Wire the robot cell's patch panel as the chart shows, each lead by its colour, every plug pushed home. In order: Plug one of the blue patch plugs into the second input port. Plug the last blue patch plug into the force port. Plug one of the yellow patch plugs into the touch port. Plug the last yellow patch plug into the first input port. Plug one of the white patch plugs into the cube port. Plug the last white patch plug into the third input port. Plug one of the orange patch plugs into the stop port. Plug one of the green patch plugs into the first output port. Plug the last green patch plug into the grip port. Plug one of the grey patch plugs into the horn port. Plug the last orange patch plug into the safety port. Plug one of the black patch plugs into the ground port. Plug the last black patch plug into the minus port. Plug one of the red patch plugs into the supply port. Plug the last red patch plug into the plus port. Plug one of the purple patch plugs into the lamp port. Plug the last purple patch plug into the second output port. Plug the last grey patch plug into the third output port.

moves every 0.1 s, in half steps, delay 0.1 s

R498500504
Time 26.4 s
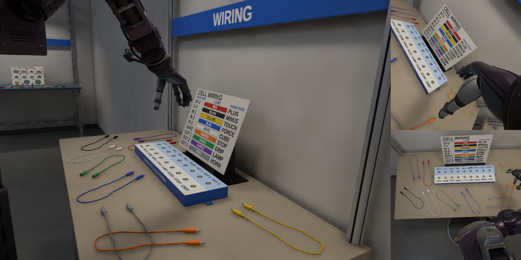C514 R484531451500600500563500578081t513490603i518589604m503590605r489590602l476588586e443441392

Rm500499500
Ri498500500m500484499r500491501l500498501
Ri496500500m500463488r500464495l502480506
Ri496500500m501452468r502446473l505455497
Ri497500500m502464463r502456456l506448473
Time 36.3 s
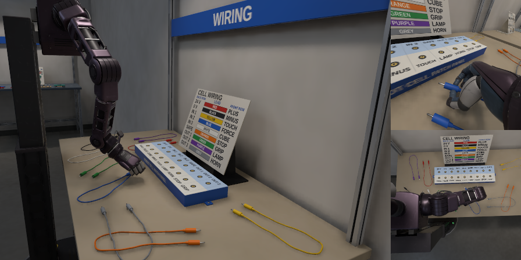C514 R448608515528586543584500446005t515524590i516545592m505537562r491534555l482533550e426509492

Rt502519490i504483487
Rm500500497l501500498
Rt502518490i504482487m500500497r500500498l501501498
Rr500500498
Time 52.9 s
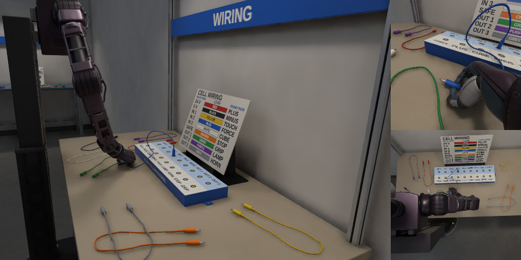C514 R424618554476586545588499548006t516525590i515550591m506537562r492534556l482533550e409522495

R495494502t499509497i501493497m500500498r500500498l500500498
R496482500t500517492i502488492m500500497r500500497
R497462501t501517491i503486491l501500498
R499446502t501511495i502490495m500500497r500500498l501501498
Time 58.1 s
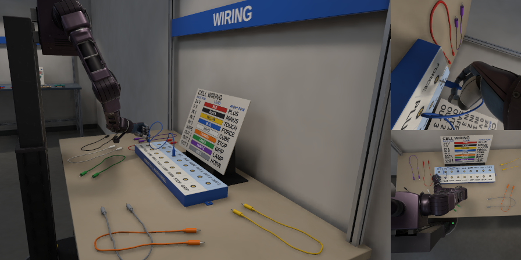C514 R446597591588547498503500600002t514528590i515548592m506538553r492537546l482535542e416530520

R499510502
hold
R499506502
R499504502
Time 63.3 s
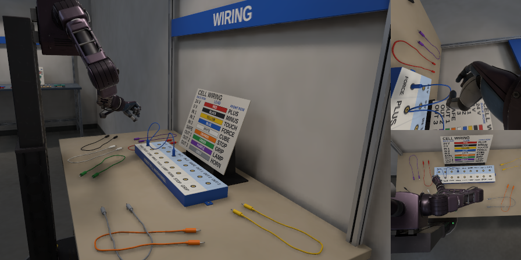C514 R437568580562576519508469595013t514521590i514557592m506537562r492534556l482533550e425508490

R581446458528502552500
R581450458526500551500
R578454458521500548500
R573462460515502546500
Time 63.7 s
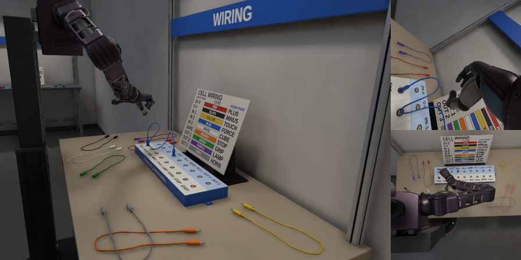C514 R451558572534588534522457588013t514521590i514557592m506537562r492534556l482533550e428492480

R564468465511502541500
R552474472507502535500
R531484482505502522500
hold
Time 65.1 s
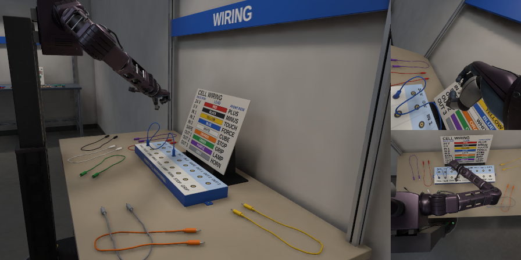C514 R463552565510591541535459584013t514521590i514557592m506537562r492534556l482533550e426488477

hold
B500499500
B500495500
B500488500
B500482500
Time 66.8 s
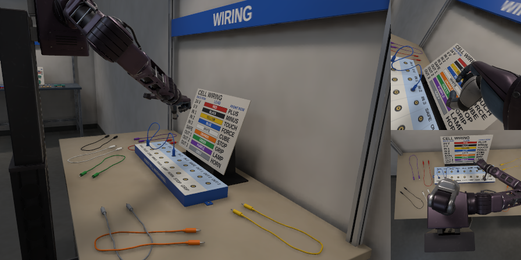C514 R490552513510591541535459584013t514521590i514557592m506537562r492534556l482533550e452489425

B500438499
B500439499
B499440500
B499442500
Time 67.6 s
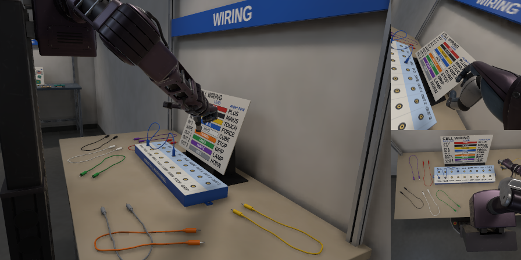C514 R511552471510591541536459584013t514521590i514557592m506537562r492534556l482533550e474488384

B500462499
B500467500
B499473500
B499479500
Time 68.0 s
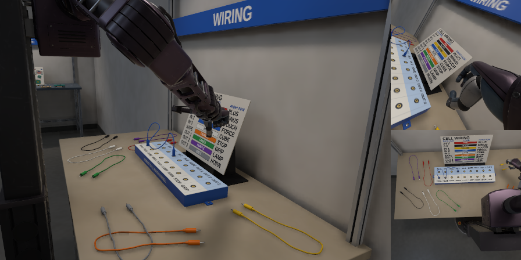C514 R518552459510591541536459584013t514521590i514557592m506537562r492534556l482533550e480488371

B500484500
B500491500
hold
hold
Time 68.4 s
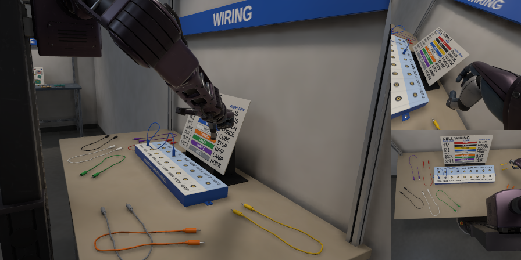C514 R520552455510591541536459584013t514521590i514557592m506537562r492534556l482533550e482488367

hold
hold
hold
hold
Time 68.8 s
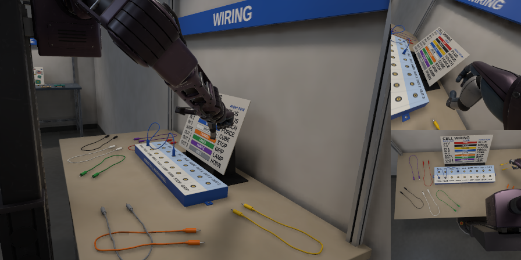C514 R519552455510591540536459584013t514521590i514557592m506537562r492534556l482533550e482489367

R499504502
R498514504e500516500
R497528505e500530500
R498544504e498546499
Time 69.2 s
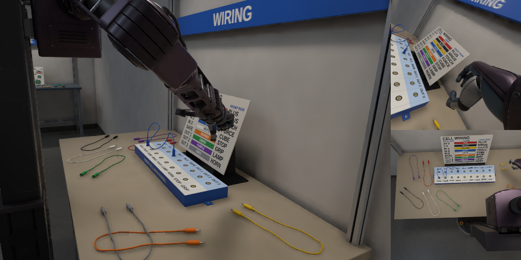C514 R519555456510591540536459584013t514521590i514557592m506537562r492534556l482533550e482491367

R501552503e495556502
R499556502e493560501
R499550502e496552500
R498546504e498548499
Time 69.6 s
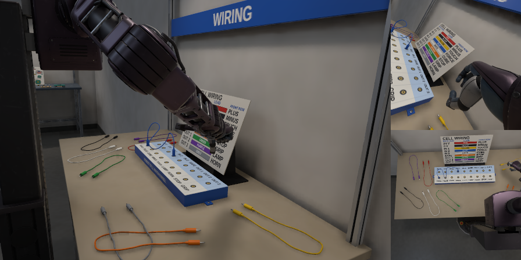C514 R519565455510591541536459584013t514521590i514557592m506537562r492534556l482533550e481502368

R498546504e500548500
R498546504e498548499
R499544502e498546499
R499544502e498544499
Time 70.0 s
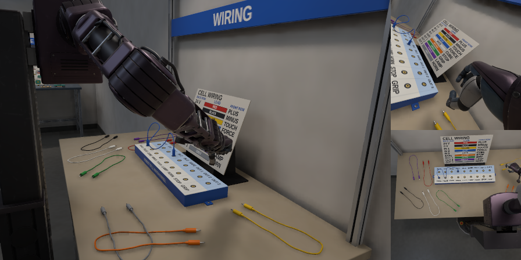C514 R519574456510591541536459584013t514521590i514557592m506537562r492534556l482533550e481511368

R499540502e501542498
R498542504e501544498
R498546504e500548500
R499546502e498548499
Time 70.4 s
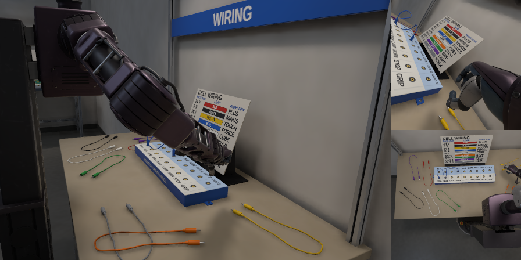C514 R519582456510591541536459584013t514521590i514557592m506537562r492534556l482533550e481519367

R499546502e498548499
R499540502e501542498
R498530504e505530498
R500514504
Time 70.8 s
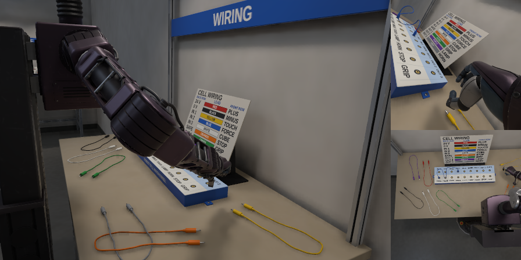C514 R519590455510591541536459584013t514521590i514557592m506537562r492534556l482533550e482527367

R498504504
hold
hold
hold
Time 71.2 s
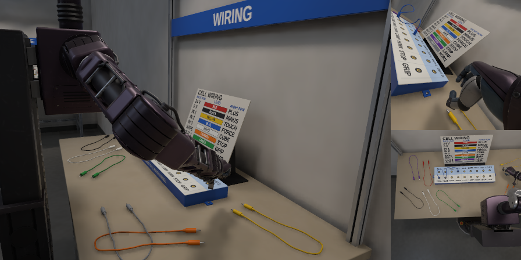C514 R519591455510591540536459584013t514521590i514557592m506537562r492534556l482533550e482527367

R524494492499502515500
R548490479500506531500
R572494466499512547500
R575506461497516552500
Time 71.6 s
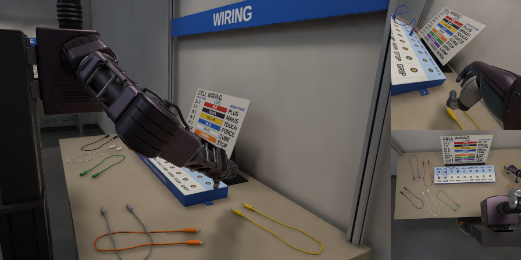C514 R526590452496591540545465582013t514521590i514557592m506537562r492534556l482533550e484526369

R577526462493522555500
R570546466490524551500
R559560476489524541500
R546562480489522532500
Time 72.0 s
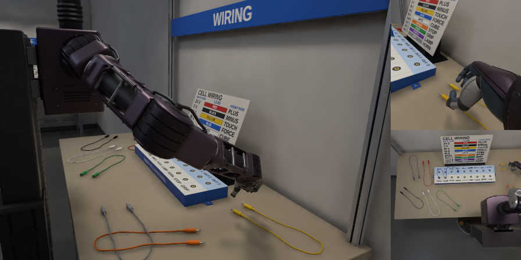C514 R539597445472588539564487576013t514521590i514557592m506537562r492534556l482533550e490531377

R533556487489520522500
R524546492492514516500
R513528497496508509500
hold
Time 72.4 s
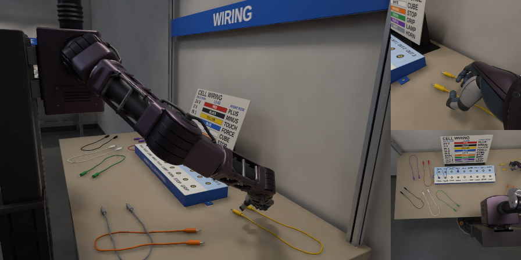C514 R544606443464585538572500569013t514521590i514557592m506537562r492534556l482533550e493536384

R498502499
hold
hold
hold
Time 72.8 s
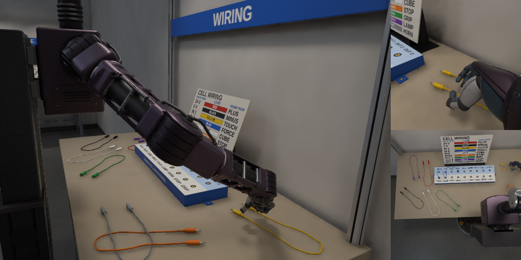C514 R544606443464586537572500569013t514521590i514557592m506537562r492534556l482533550e493536384

hold
hold
hold
R500500500
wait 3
R488512519498502499500
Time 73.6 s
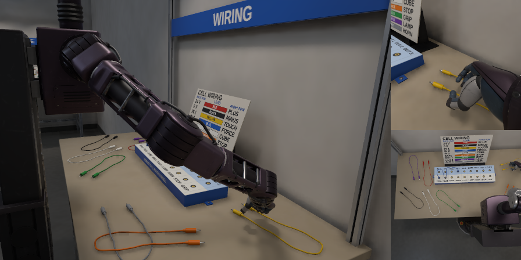C514 R545607443464586537572500569013t514521590i514557592m506537562r492534556l482533550e493536385

R478528536
R473538547498504499500
R477538542
R482536531
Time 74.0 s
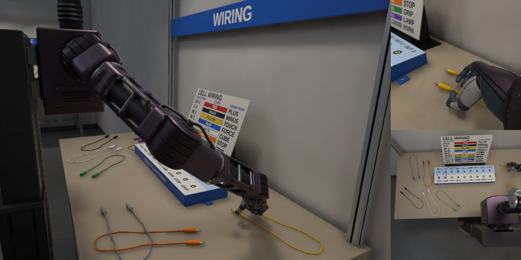C514 R541613450465586537574500568013t514521590i514557592m506537562r492534556l482533550e493540387

R487534518
R491528509
R493522505
R496512504
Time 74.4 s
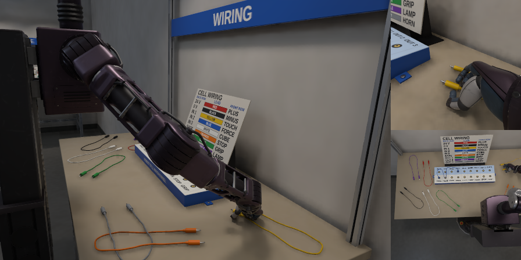C514 R539618452465586538574500567013t514521590i514557591m506537562r492534556l482533550e492544391

R496506503500500500500t500501500m500500501
R496506503
Rt499501501m499500501
hold
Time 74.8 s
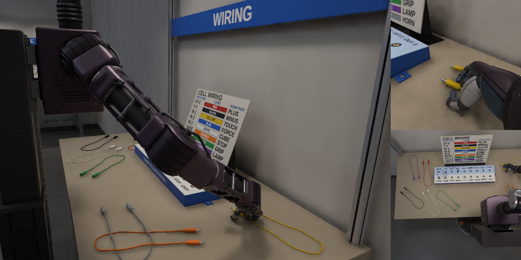C514 R539618452466586538574500567012t515522590i515557591m505537562r492534556l482533550e492544391

Rt499505501i500496501
hold
hold
Rt499503500i500495500
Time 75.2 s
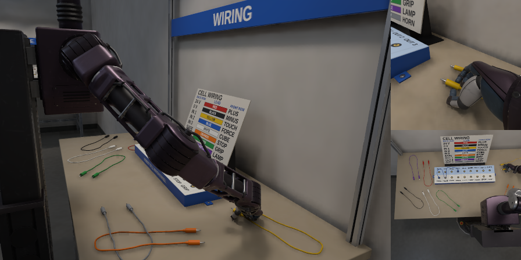C514 R539618452466586538574500567007t515525591i515554591m505537562r492534556l482533550e492544391

hold
Rt499497500i501495500
Ri501495500
R496504500t499500499i500498499
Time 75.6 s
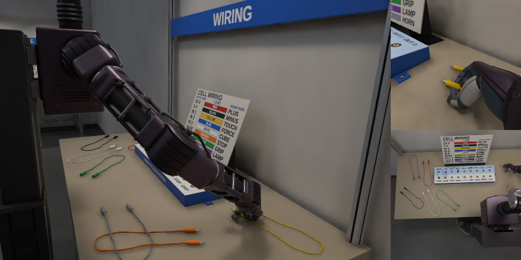C514 R539618452466586538574500567005t515525590i516549591m505536562r492534556l482533550e492544391

R496494500t500508497i501494496m501500498r500500498l500500499
R494480499t501515493i502488492m501500497l500500498
R497460501t502515493i503487492r500500497l501500498e511466474
R497446501t501509496i501492496m500500497l501500498
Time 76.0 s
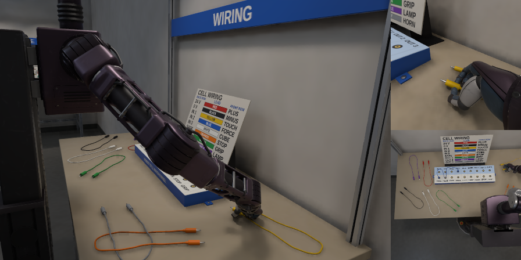C514 R539615452465586538574500567002t515528589i516548590m506537560r492534554l482533548e492541388

R499442502t501507497i501493497m500500497r500500498l501500498
R497448501t501510496i502491496r500500498
R497466501t501512495i502489494m500500497r500500498l500500498
Rt501511495i501490494r500500498l500500498
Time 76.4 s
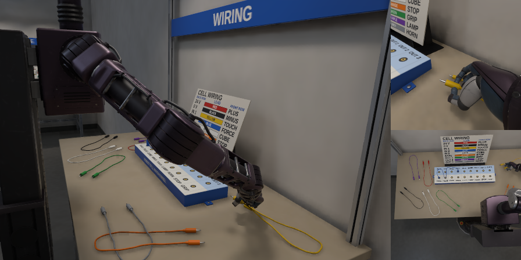C514 R539606452466586538574500567002t515528589i517548591m506537556r492534551l483533546e494534384

Rt501506497i499493496m500500498r500500498
Rm500500498r500500498l500500498
Rr500500498
R497486505499498497500i501493497m500501498r500501498l500501499
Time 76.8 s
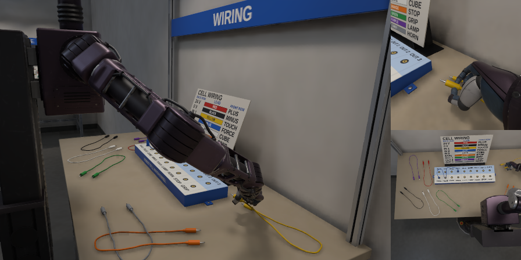C514 R539606452465586538574500567002t515528589i515548591m506537554r492534549l482533544e494534383

R491454513496490489500
R484422523494484481500
R477408533492478476500t501508497r499501499l500501499
R468412542491476473500t502510496i502491495
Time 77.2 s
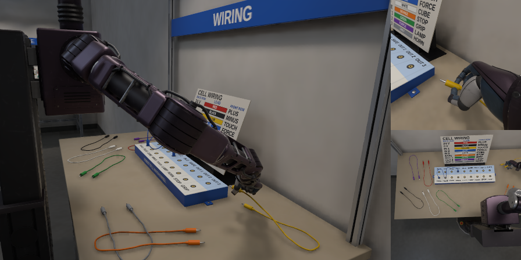C514 R537594456471590532567495574003t515528589i515548591m506538553r492535548l482534543e495526380

R464424551492474471500t502512494i502489493
R459436556492474471500t502514493i503487492r500501499
R455450560494476471500t502515492i502485490
R450460565494476471500t502513494i501487492e514492516
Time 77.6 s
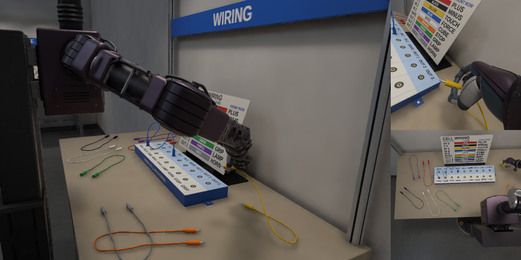C514 R530582465485596523553488584002t515529589i516548591m506538553r492536547l482535543e497520379

R445472571497474470500r500501500
R441480574495474469500t501508497i501492496
R440488577496474467500t501506497i501493496
R439488579497476465500
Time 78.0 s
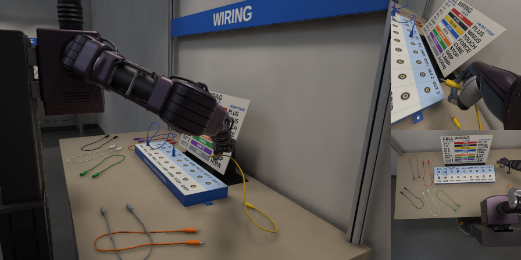C514 R520578478501598519535481592002t516528590i515548591m506538553r492536547l482535543e500523385

R437490583500474464500
R436490584498474463500
R437492583498476463500
R437492583497476461500
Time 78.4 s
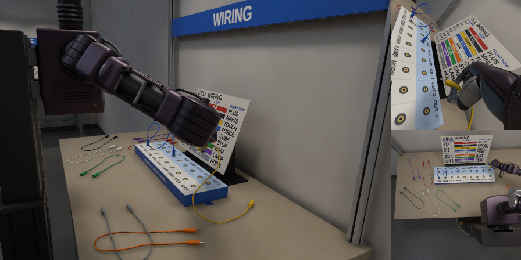C514 R509576494521596520515477596003t516528589i515548591m506538553r492536547l482535543e503532396

R437492583498476459500e509540582
R436492580496476458500e507536590
R436494580498478459500e501534592
R437496578499478457500
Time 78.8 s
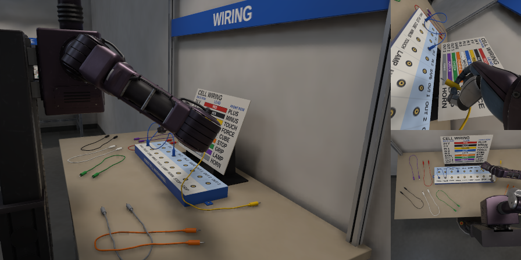C514 R498575509542587523493477597003t516528589i515548591m506538553r492536547l482535543e504539413

R438500576499478457500
R437504574499476457500
R435510573501476458500
R437520569501478458500
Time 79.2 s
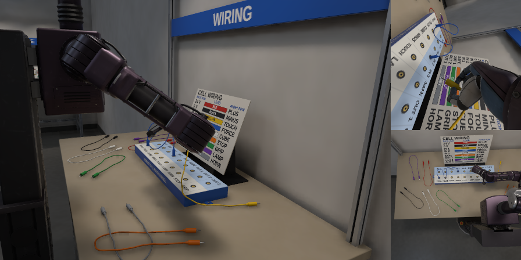C514 R487575523561573531473482595003t516528589i515548591m506538553r492536547l482535543e501546430

R438536563500478455500e466530573
R446550551499480457500t499507497e465528558
R455564538498482463500t500509496i502492495e464530542
R466570523496486471500t500511495i502490494e465530525
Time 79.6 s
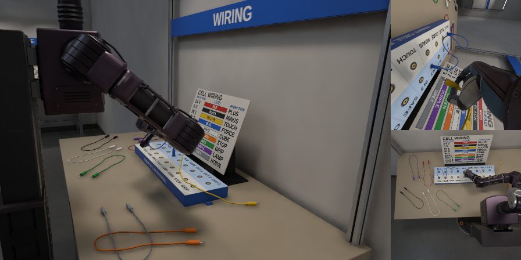C514 R478583534574554539457493590003t516528589i515548591m506538553r492536547l482535543e494552441

R478564509495490478500t501513494i503488492
R486550502496494485500
R493530501t500507497i501493495
Ri501493497
